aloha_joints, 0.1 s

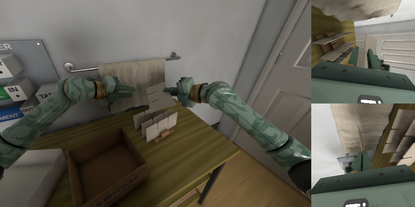R joints 74 30 -46 96 80 -48 -95, 679 -39 266, 60 76 -24, 3 -33 -94, 2. L joints 74 39 -43 96 -119 56 45, 681 121 259, 61 -71 -35, -6 -49 87, 25. Torso joints 208. Base. Head 1 33. Camera 215 2 501, 84 2 -54, 2 -100 0
[1.288, 0.681, -0.754, 1.676, -2.070, 0.975, 0.785, 0.23, 1.285, 0.521, -0.808, 1.667, 1.397, -0.830, -1.655, 0.02, 0.208, 0.000, 0.000, 0.000, 0.019, 0.573]

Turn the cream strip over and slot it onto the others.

[1.307, 0.699, -0.793, 1.649, -2.010, 0.991, 0.588, 0.23, 1.347, 0.523, -0.850, 1.630, 1.467, -0.898, -1.786, 0.00, 0.208, 0.000, 0.000, 0.000, 0.018, 0.575]
